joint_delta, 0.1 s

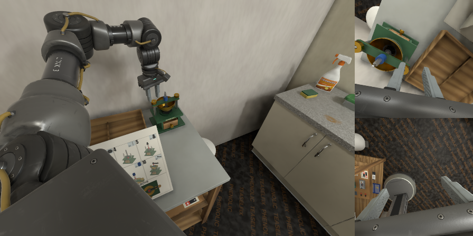R joints 128 43 -125 101 -77 25 143, 517 -367 1165, 0 0 -100, 0 -100 0, 110. L joints 114 61 -123 83 -80 13 14, 499 556 1064, 0 1 -100, -100 10 0, 36. Torso joints 826. Base. Head 42 44. Camera 112 54 1526, 53 48 -69, 67 -74 0

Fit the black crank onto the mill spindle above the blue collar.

R500498500498500501500500 L501502500503500499501500 B500500538
